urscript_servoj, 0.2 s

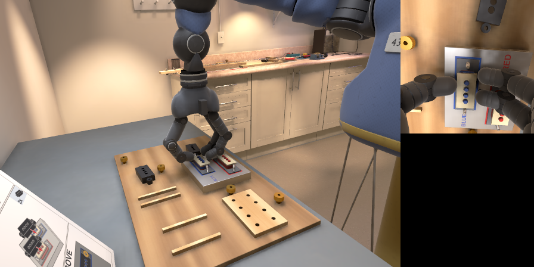R joints 117 41 -118 131 -70 8 -8, 580 -192 45, 1 0 -100, -100 -7 -1, 24, tips 0 -24 159, 15 22 160, -15 22 160. Torso joints 608. Camera 749 333 319, -30 -89 -36, -94 34 -6
servoj([2.0362, 0.7215, -2.0671, 2.2861, -1.2160, 0.1368, -0.1368])
rq_move(215)
set_thumb([0.000, -0.024, 0.159])
set_index([0.015, 0.022, 0.160])
set_middle([-0.015, 0.022, 0.160])
set_torso([0.608])

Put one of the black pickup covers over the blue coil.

servoj([2.0435, 0.7235, -2.0620, 2.2880, -1.2206, 0.1463, -0.1357])
set_thumb([0.000, -0.025, 0.159])
